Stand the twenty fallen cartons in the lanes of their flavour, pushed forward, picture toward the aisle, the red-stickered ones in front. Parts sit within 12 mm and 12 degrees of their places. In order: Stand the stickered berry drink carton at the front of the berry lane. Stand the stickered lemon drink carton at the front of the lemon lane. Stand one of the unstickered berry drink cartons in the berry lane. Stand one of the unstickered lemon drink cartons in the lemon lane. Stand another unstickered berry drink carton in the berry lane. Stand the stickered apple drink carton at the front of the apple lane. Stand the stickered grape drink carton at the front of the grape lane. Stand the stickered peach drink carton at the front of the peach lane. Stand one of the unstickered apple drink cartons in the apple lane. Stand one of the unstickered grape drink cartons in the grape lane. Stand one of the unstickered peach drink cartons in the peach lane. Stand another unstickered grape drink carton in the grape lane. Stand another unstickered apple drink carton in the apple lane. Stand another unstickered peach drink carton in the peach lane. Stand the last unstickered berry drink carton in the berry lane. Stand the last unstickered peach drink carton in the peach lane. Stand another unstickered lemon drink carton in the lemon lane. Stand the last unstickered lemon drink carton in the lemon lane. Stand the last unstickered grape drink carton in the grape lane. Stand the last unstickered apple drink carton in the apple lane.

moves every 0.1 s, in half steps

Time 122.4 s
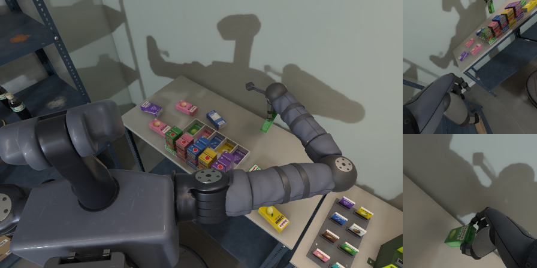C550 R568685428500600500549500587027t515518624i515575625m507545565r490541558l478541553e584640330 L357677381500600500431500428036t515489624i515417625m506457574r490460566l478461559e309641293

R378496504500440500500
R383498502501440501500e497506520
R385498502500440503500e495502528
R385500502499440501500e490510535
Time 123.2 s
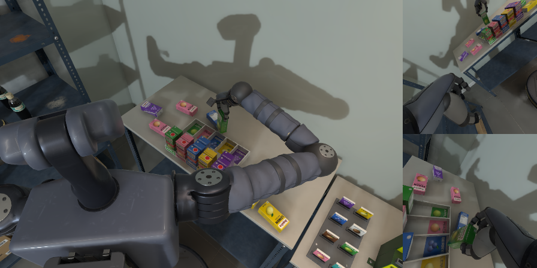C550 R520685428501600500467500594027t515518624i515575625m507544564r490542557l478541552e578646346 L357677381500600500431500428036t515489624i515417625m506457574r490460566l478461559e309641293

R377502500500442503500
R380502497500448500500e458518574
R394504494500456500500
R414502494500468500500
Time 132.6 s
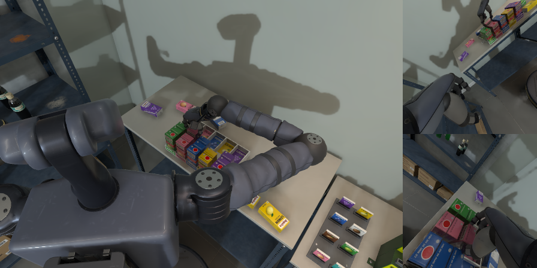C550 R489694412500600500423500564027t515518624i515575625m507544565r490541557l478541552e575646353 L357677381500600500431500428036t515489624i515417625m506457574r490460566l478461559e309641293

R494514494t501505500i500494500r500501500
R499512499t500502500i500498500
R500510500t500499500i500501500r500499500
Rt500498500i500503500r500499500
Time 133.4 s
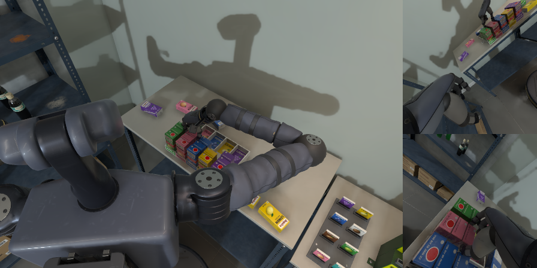C550 R488697411499600501423499564031t515515624i515577626m507544565r490541558l478541552e575647353 L357677381500600500431500428036t515489624i515417625m506457574r490460566l478461559e309641293

R501490501i501503500
R503466506t500499500i501504500
R507456518499512499500
R516466532499528499500i500501500m500500501
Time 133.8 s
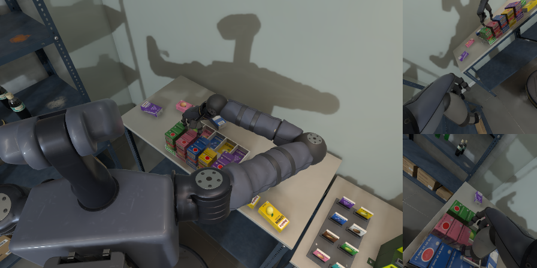C550 R489691413500600500426500567033t515514624i516580626m507544565r490541558l478541552e575645354 L357677381500600500431500428036t515489624i515417625m506457574r490460566l478461559e309641293

R522486544500542500500t500497500i499503500m500499505r500500504l500499504e492490514
R524504552500552500500i499502500m500500506r500499504l500499503 Le501508501
R526512554500558500500m500500506
R527514552500560500500m500500505r500500502l501498503
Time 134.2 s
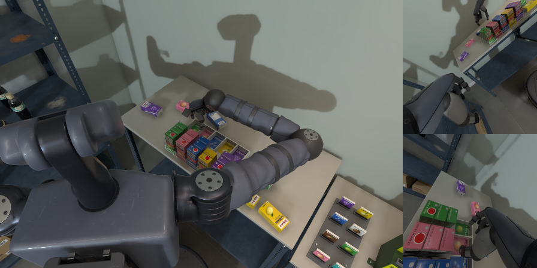C550 R494691424500600499455500589036t515512624i515582626m507544570r490540561l478540555e573645358 L357677381500600500431500428036t515489624i515417625m506457574r490460566l478461559e309642293

R524514549501560499500t500499500r500500502l501498503
R523514548501560499500r500500502
R522516546500560500500r500500502l500500502e469508540
R522516546500560500500r500500502e469506540
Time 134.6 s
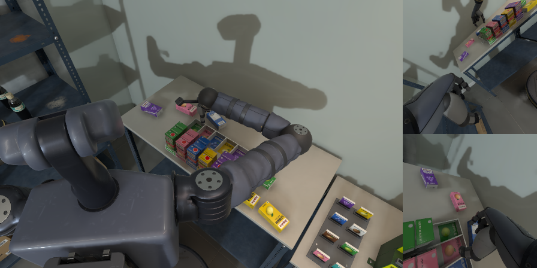C550 R499693433500600500493500600037t515511624i515582626m507543574r490540563l479538558e568648365 L357677381500600500431500428036t515489624i515417625m506457574r490460566l478461559e309642293

R522516546501560499500r500500502e464508543
R522518546501560499500r500500502l500501501
R522520546500558500500m500500501
R523522545500558500500
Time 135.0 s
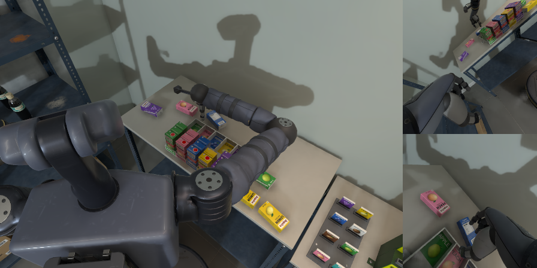C550 R503697443500600500537500593037t515511624i515582626m507543574r490540566l478539559e559650373 L357677381500600500431500428036t515489624i515417625m506457574r490460566l478461559e309642293

R524526546499560499500
R523532548499560499500
R520538545501554499500e448512536
R519542538501544499500
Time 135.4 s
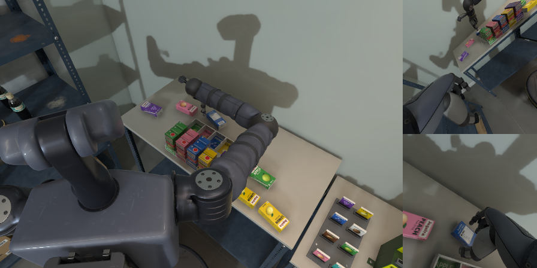C550 R509705455500600499577501564037t515511624i515582626m507543574r490540566l478539559e547654382 L356677381500600500431500428036t515489624i515417625m506457574r490460566l478461559e309642293

R514540528501530499500
R507536515
R503524506500502500500
hold
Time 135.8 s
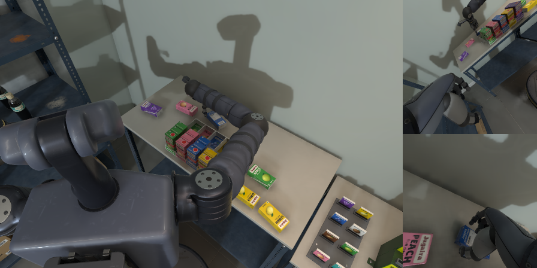C550 R511712459500600500585500553037t515511624i515582626m507543574r490540566l478539559e542657385 L356677381500600500431500428036t515489624i515417625m506457574r490460566l478461559e309642293

hold
hold
R500500500
R497508500500496500500
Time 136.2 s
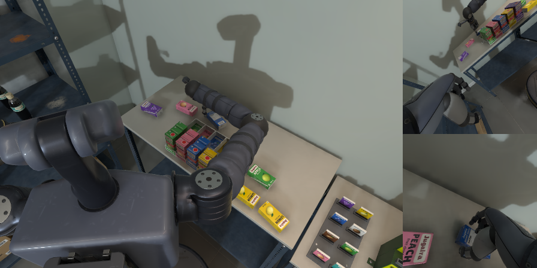C550 R511713459500600500585500553037t515511624i515582626m507543574r490540566l478539559e542657384 L356677381500600500431500428036t515489624i515417625m506457574r490460566l478461559e309642293

R494518497501494499500t500504500i500496500
R497524497t500505500i500495500
R500522500501498501500t500505500i500495500
R500514500t500504500i500495500
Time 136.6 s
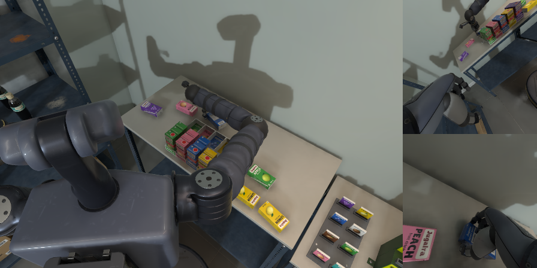C550 R510717459500600500583500556030t515515624i515578626m507543574r490540566l478539559e542659384 L357677381500600500431500428036t515489624i515417625m506457574r490460566l478461559e309642293

R500508500500500500500t500504500i500500499
Ri500501500
Rt500501500i500497500
Rt500504499i501491499m500500498r500500498l501500499
